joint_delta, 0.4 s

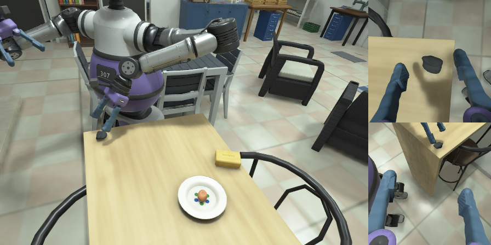R joints 66 33 -34 106 -77 89 -10, 448 -81 227, -3 78 -63, 98 -12 -18, 100. L joints -46 121 39 130 -110 40 51, 471 232 69, 53 -28 -80, -46 -89 0, 75. Torso joints 266. Camera 920 694 552, -74 -26 -61, -40 91 9

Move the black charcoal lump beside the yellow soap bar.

L478511503493473493526500
